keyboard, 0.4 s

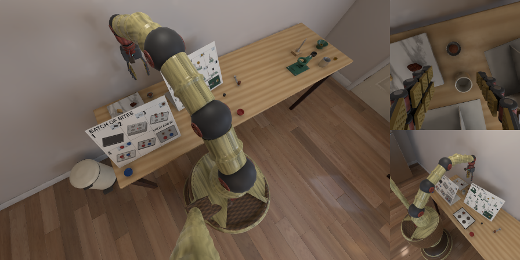R -320 695 677, 1 100 0, 95 -1 31, 66. Base. Camera 930, 0 91 40, 100 -1 0

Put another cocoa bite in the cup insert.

> a3 f95 w2
